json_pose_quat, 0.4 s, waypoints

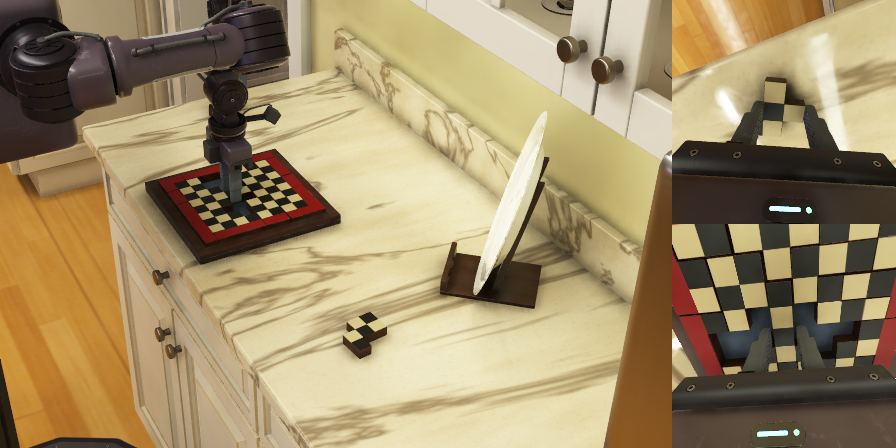R 424 -6 35, 0 0 -100, -1 -100 0, 29. L 587 367 25, 0 0 -100, 91 -42 0, 47. Base. Camera -223 -1596 1096, 40 73 -55, 88 -48 0
{"right": {"position": [0.424, -0.006, 0.035], "rotation": [0.001, 1.000, -0.006, -0.001], "gripper": 0.029}, "left": {"position": [0.587, 0.367, 0.025], "rotation": [0.003, -0.841, -0.540, 0.000], "gripper": 0.047}, "base": [0.000, 0.000, 0.000]}

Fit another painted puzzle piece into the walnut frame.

{"right": {"position": [0.425, -0.006, 0.041]}, "left": {"position": [0.587, 0.367, 0.032], "gripper": 0.036}}
